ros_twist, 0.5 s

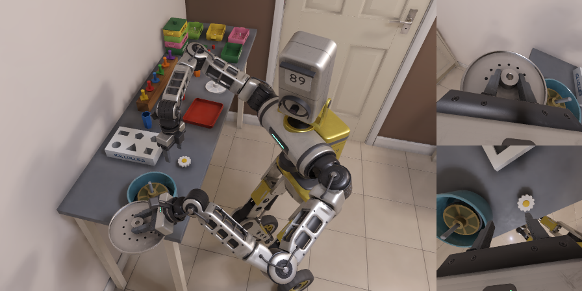R 424 -203 131, 0 0 -100, -81 -59 0, 66. L 625 63 181, 77 -36 -53, -42 -91 0, 35. Base. Camera 613 613 1044, -28 -62 -73, -91 42 0

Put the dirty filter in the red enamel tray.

right_twist: {linear: {x: 0.174, y: 0.131, z: 0.052}, angular: {x: 0.00, y: 0.00, z: 0.00}}
right_gripper: {position: 0.066}
left_twist: {linear: {x: 0.000, y: 0.000, z: 0.000}, angular: {x: 0.00, y: 0.00, z: 0.00}}
left_gripper: {position: 0.025}
cmd_vel: {linear: {x: 0.000, y: 0.000}, angular: {z: 0.000}}
